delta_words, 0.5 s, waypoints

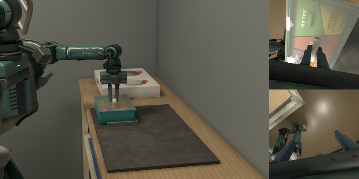R -246 270 768, 0 100 0, -14 0 -99, 110. L -88 511 1703, 0 100 0, 98 0 19, 16. Base. Camera 603, 0 26 96, 100 0 0

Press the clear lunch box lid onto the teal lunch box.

R right 3 up 2 away 2 tipaway 0 L up 5 tipaway 0 close 16 B500500500
